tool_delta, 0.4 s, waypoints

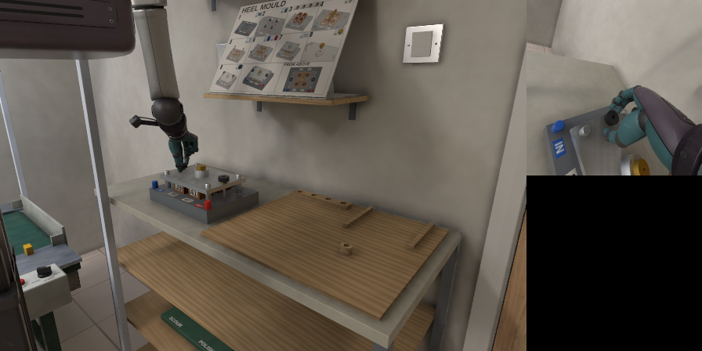R -261 274 1030, 1 99 17, 1 -17 99, 39, tips 15 20 124, 24 73 125, 6 74 126, -10 40 66, -21 40 59. Base. Camera 380, 0 29 96, 100 1 0

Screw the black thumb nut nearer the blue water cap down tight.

R499503499498515423501t500500500i500500500m500500500r500500500l500500500 B500500500
